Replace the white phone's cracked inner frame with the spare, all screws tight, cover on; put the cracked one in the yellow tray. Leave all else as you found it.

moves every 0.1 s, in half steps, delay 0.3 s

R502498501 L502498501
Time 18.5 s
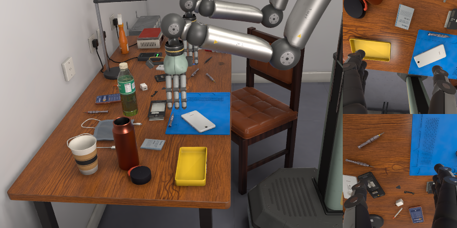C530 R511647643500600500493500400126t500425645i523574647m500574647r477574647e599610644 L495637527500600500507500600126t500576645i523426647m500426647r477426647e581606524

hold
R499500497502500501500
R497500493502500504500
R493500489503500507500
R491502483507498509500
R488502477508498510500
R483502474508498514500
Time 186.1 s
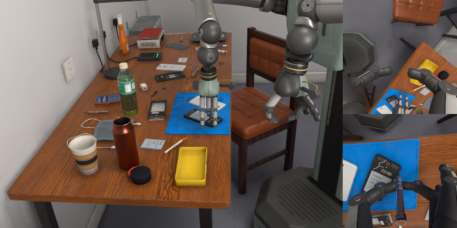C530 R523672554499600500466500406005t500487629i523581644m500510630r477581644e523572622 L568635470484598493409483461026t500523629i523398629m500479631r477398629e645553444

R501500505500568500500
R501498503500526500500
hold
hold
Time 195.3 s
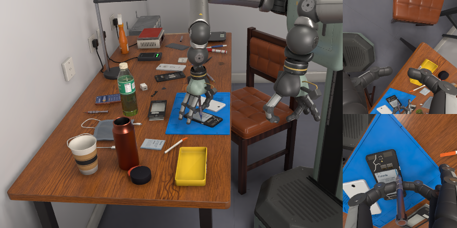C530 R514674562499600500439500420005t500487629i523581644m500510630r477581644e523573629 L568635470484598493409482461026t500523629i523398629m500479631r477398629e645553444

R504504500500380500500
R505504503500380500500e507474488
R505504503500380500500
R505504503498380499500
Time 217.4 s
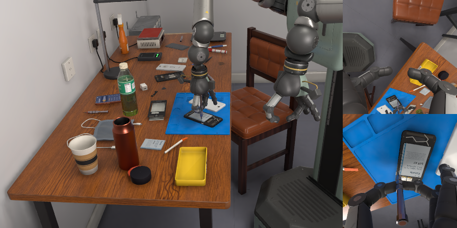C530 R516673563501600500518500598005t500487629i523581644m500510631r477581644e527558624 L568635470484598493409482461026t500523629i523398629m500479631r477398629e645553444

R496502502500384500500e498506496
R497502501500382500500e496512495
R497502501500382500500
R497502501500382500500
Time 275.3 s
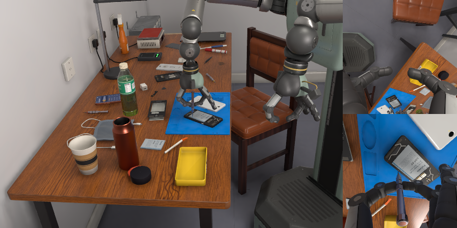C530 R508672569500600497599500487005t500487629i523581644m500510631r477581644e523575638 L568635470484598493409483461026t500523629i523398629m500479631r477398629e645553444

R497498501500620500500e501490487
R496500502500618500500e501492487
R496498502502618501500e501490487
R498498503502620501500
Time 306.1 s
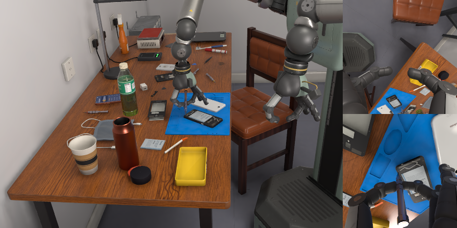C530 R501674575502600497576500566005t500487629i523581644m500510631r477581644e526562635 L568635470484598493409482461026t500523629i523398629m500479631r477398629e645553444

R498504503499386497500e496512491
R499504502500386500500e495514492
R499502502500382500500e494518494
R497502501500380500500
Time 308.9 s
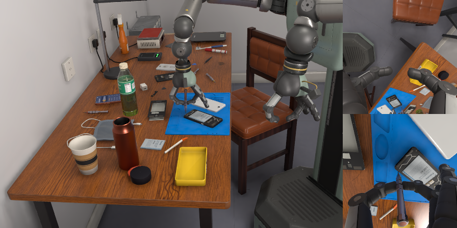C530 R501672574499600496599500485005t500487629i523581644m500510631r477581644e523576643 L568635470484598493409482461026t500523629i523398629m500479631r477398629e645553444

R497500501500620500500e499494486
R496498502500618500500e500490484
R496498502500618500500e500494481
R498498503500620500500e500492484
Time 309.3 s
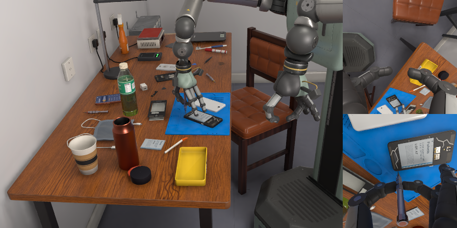C530 R500672573497600498540500409005t500487629i523581644m500510631r477581644e523575641 L568635470484598493409482461026t500523629i523398629m500479631r477398629e645553444

R500498504500620500500
R500498504500618500500e499498486
R499500506500618500500e499498486
R500498504502618501500
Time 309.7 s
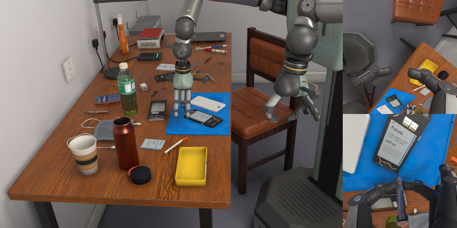C530 R499672574497600501454500411005t500487629i523581644m500510631r477581644e523574638 L568635470484598493409482461026t500523629i523398629m500479631r477398629e645553444

R501498505500612500500e497518498
R502498504500568500500
R501498503500526500500
hold
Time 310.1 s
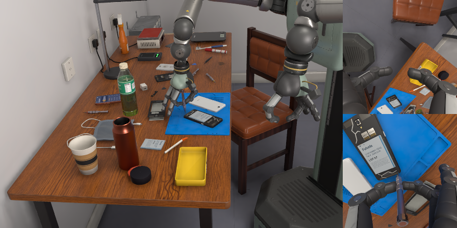C530 R499672575499600503403500477005t500487629i523581644m500510631r477581644e523575637 L568635470484598493409483461026t500523629i523398629m500479631r477398629e645553444

hold
R502508501
R502516501
hold
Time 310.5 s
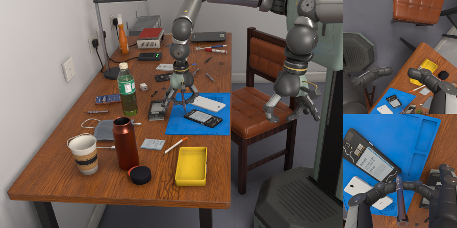C530 R499672575500600503401500488005t500487629i523581644m500510631r477581644e523575637 L568635470484598493409483461026t500523629i523398629m500479631r477398629e645553444

R502502501499490502500
R503502499499450502500
R503502499500406500500e502484492
R503502499500386500500
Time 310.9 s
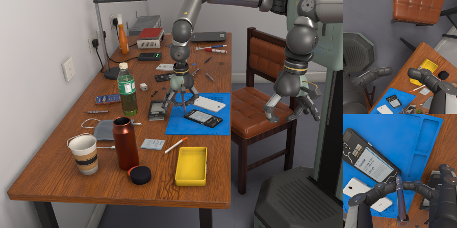C530 R499674575500600503401500487005t500487629i523581644m500510631r477581644e522576637 L568635470484598493409482461026t500523629i523398629m500479631r477398629e645553444

R504502498500380500500e504478493
R504502498500380500500
R504502500500378500500
R504502500498380499500e505478496
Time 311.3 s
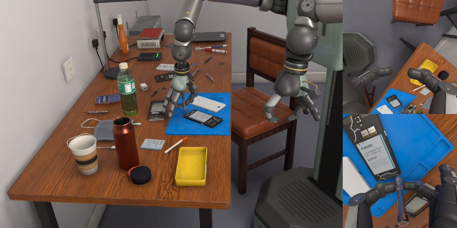C530 R499674574497600502439500421005t500487629i523581644m500510631r477581644e523572637 L568635470484598493409483461026t500523629i523398629m500479631r477398629e645553444

R506502501498380499500
R506502501500382500500
R505502503500382500500e507478492
R505502503500382500500
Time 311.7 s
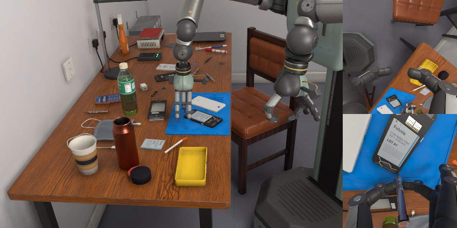C530 R500674573497600499513500401005t500487629i523581644m500510631r477581644e524567637 L568635470484598493409482461026t500523629i523398629m500479631r477398629e645553444

R506502506500384500500e503492499
R506502506498384499500e500498500
R503502507498384499500e501496498
R503502507500386500500e499502497
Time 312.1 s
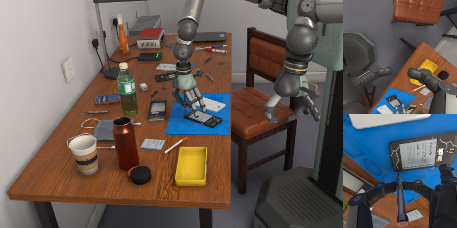C530 R501674574498600497590501456005t500487629i523581644m500510631r477581644e526563636 L568635470484598493409482461026t500523629i523398629m500479631r477398629e645553444

R503502507500386500500
R501502505500386500500e498504492
R501502505500386500500e495514497
R500502504498386499500e496512495
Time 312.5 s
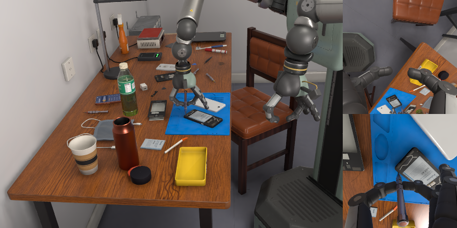C530 R501674574501600497596500528005t500487629i523581644m500510631r477581644e526562636 L568635470484598493409483461026t500523629i523398629m500479631r477398629e645553444

R499502506498386499500e497508489
R497502505500386500500e496512491
R498502503500386500500e494516490
R499502502500384500500e493518491
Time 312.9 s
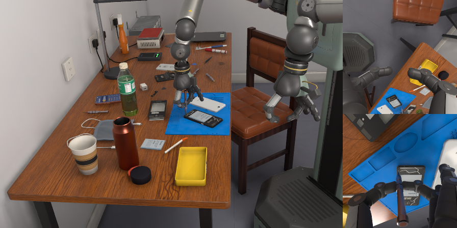C530 R501674575503600498542501591005t500487629i523581644m500510631r477581644e526563635 L568635470484598493409482461026t500523629i523398629m500479631r477398629e645553444

R499502502500382500500e494516490
R497502501500384500500e496512491
R497502501500382500500
R500502500500404500500
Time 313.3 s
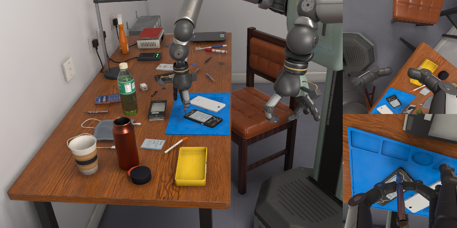C530 R500674576503600502448500586005t500487629i523581644m500510631r477581644e525565634 L568635470484598493409482461026t500523629i523398629m500479631r477398629e645553444

R502502501500450500500
R501502503500486500500
hold
hold
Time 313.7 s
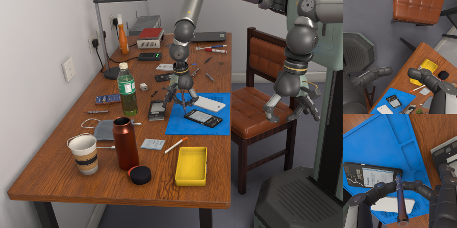C530 R499674575501600503407500538005t500487629i523581644m500510631r477581644e525564632 L568635470484598493409482461026t500523629i523398629m500479631r477398629e645553444

R501494503
R501486503500510500500
R503486502500550500500
R505494503500594500500
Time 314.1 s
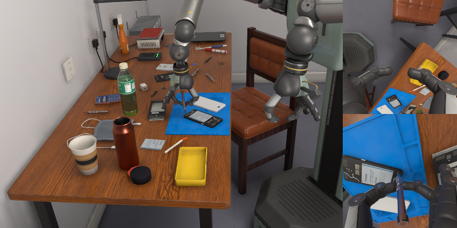C530 R499673575501600503407500535005t500487629i523581644m500510631r477581644e525563632 L568635470484598493409482461026t500523629i523398629m500479631r477398629e645553444

R505500503500614500500
R505498503500618500500
R504498500500618500500
R504500500500618500500
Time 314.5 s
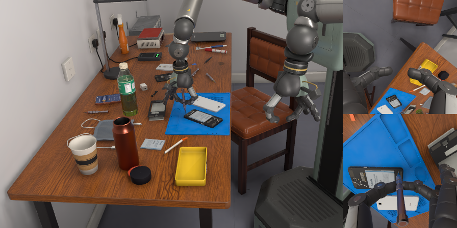C530 R500672575503600502433500575005t500487629i523581644m500510631r477581644e524567636 L568635470484598493409482461026t500523629i523398629m500479631r477398629e645553444

R506498501502618501500e496524514
R505498499502618501500
R505498496500618500500
R504500498500618500500e498520508
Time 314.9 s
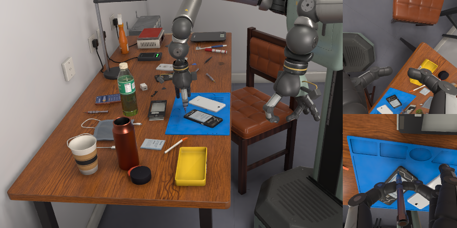C530 R500672576503600499527500596005t500487629i523581644m500510631r477581644e523573640 L568635470484598493409483461026t500523629i523398629m500479631r477398629e645553444

R504500498500618500500
R502498497500620500500e499500497
R501498498500618500500
R499496497500618500500e500496493
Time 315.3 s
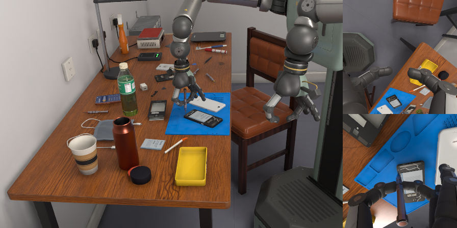C530 R501672575502600497587500550005t500487629i523581644m500510631r477581644e523577643 L568635470484598493409483461026t500523629i523398629m500479631r477398629e645553444

R500500500500618500500e500496488
R497498498502618501500e500490488
R498500499500618500500e499496486
R498498499500620500500e500488484
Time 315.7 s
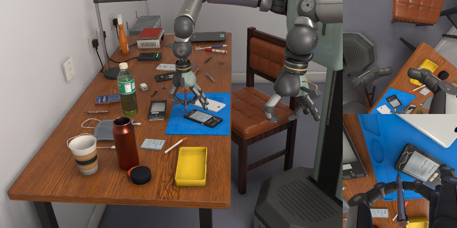C530 R500672574499600496593500464005t500487629i523581644m500510631r477581644e523576643 L568635470484598493409483461026t500523629i523398629m500479631r477398629e645553444

R497498501500620500500
R497496501500620500500e500492481
R498500503500618500500e500490484
R498496503500618500500e500490484
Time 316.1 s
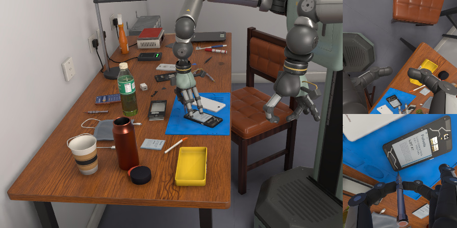C530 R500672573497600499530500405005t500487629i523581644m500510631r477581644e523575640 L568635470484598493409483461026t500523629i523398629m500479631r477398629e645553444

R499498506500618500500e498504487
R499498506500618500500e500496488
R501500505500618500500
R501498503500610500500e498510496
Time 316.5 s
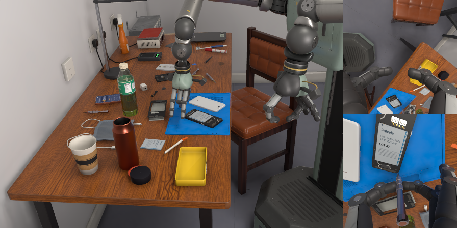C530 R499672574497600502436500423005t500487629i523581644m500510631r477581644e523573638 L568635470484598493409482461026t500523629i523398629m500479631r477398629e645553444

R502500504500570500500
R502498504
hold
R502498501500500500500
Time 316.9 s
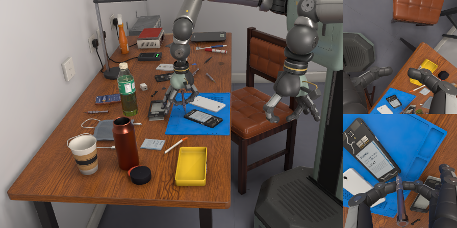C530 R499672575500600503401500483005t500487629i523581644m500510631r477581644e523574637 L568635470484598493409482461026t500523629i523398629m500479631r477398629e645553444

hold
R502500501
R502508501
R502514501
R502510501
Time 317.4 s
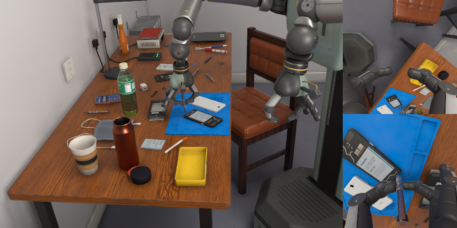C530 R499672575500600503401500488005t500487629i523581644m500510631r477581644e523574637 L568635470484598493409483461026t500523629i523398629m500479631r477398629e645553444

R502502501500492500500
R502502501500450500500
R503502499499406502500e502486492
R503502499499386502500
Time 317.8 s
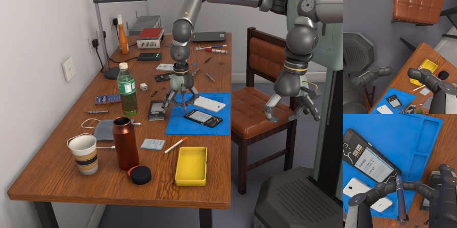C530 R499674575500600503401500487005t500487629i523581644m500510631r477581644e523575637 L568635470484598493409482461026t500523629i523398629m500479631r477398629e645553444

R503502499500382500500e504480493
R503502499500378500500
R505502499500380500500e506476494
R504502500500380500500
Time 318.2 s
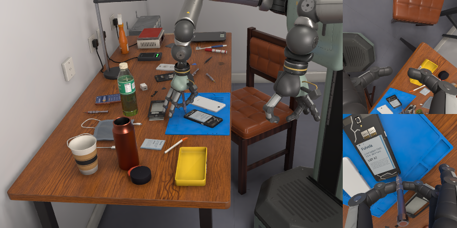C530 R499674574497600502439500421005t500487629i523581644m500510631r477581644e523571636 L568635470484598493409482461026t500523629i523398629m500479631r477398629e645553444

R504502500500378500500e506476494
R506502501498378499500
R505502503498380499500
R505502503500384500500
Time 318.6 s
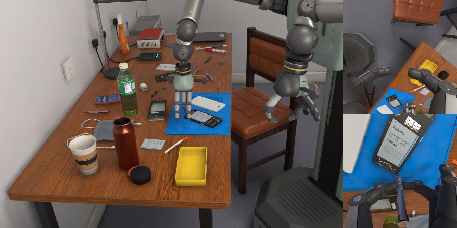C530 R500674573496600500513500401005t500487629i523581644m500510631r477581644e525566636 L568635470484598493409482461026t500523629i523398629m500479631r477398629e645553444

R505502503500384500500e502494497
R504502505500384500500
R503502507498386499500e500500500
R503502507498386499500
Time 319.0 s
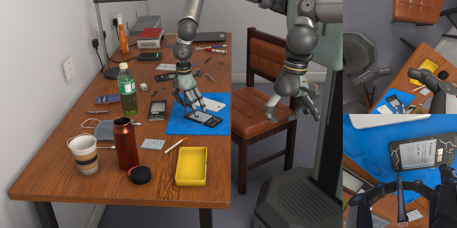C530 R501674574498600497590500456005t500487629i523581644m500510631r477581644e526563635 L568635470484598493409482461026t500523629i523398629m500479631r477398629e645553444

R503502507498386499500e498506499
R501502505500386500500e497510498
R501502505500386500500e497508493
R500502504500386500500e498504492
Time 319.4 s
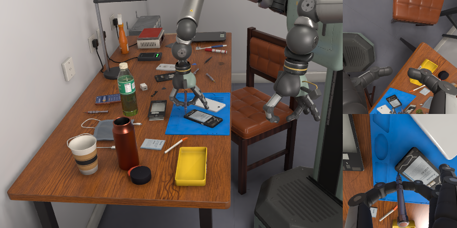C530 R501673574501600497596500528005t500487629i523581644m500510631r477581644e526562636 L568635470484598493409482461026t500523629i523398629m500479631r477398629e645553444

R500502504498384499500e496512495
R498502503498386499500e494516494
R498502503500386500500e495514492
R499502502500384500500e494518494
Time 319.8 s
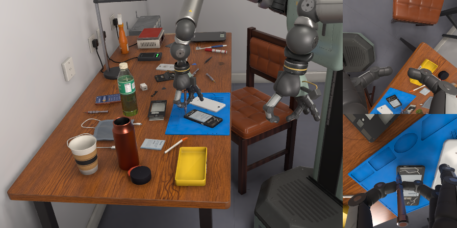C530 R501673575503600499532500595005t500487629i523581644m500510631r477581644e526563635 L568635470484598493409482461026t500523629i523398629m500479631r477398629e645553444

R499502502500384500500e494520494
R497502501500380500500
R498502499500378500500
R500502500500402500500
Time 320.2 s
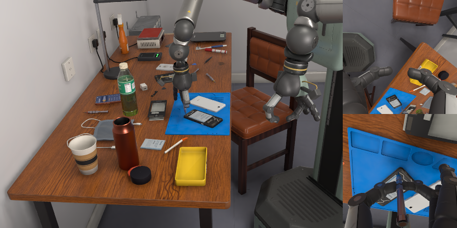C530 R500673575503600501459500591005t500487629i523581644m500510631r477581644e525566634 L568635470484598493409482461026t500523629i523398629m500479631r477398629e645553444

R501502503500448500500
hold
hold
hold
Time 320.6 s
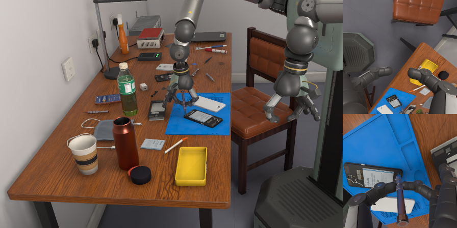C530 R499674575501600503407499537005t500487629i523581644m500510631r477581644e526562631 L568635470484598493409482461026t500523629i523398629m500479631r477398629e645553444

R502494501
R502486501500508500500
R502486501500550500500
R504494505500594500500e487540525
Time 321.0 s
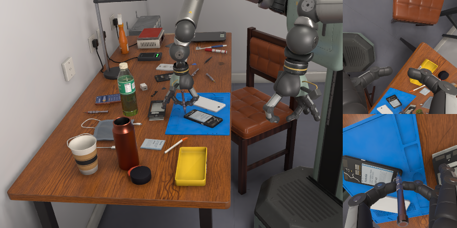C530 R499673575501600503407500536005t500487629i523581644m500510631r477581644e526562631 L568635470484598493409482461026t500523629i523398629m500479631r477398629e645553444

R505498503500614500500
R504500505500618500500
R506498501500618500500
R506498501500620500500e496520514
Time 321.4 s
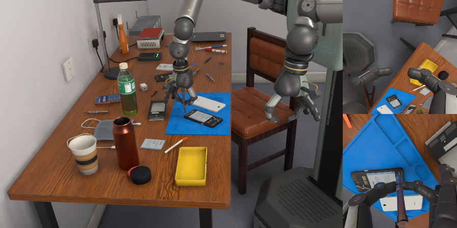C530 R500672575503600502442500581005t500487629i523581644m500510631r477581644e524568636 L568635470484598493409482461026t500523629i523398629m500479631r477398629e645553444

R505498499500618500500
R505498499500618500500
R505500499500618500500
R504500498500618500500e498522508
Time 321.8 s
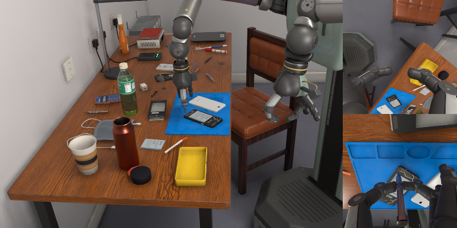C530 R500671575503600499527500596005t500487629i523581644m500510631r477581644e523572640 L568635470484598493409482461026t500523629i523398629m500479631r477398629e645553444

R502500497500618500500
R502498497500618500500e499506497
R501498498502618501500e501488491
R499496497500620500500
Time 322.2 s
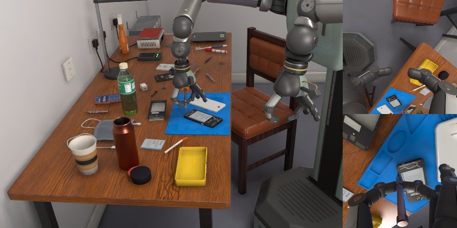C530 R501672574501600496595500530005t500487629i523581644m500510631r477581644e523578643 L568635470484598493409483461026t500523629i523398629m500479631r477398629e645553444

R499498497500618500500e499496490
R498500499500620500500e499494486
R498498499500620500500e500488484
R498498499500620500500e499494486
